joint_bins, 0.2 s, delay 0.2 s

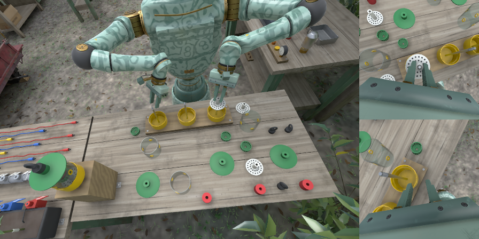R joints 112 35 -112 133 114 -119 11, 404 -199 932, 29 -37 -88, -79 -61 0, 34. L joints 116 43 -107 129 91 -74 -96, 465 105 979, 41 -24 -88, -50 -87 0, 17. Torso joints 279. Base. Camera 905 -29 1581, -51 -7 -86, 8 99 -12

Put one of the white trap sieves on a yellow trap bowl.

128 128 128 128 128 128 128 79 111 126 123 124 105 133 132 30 128 128 128 128
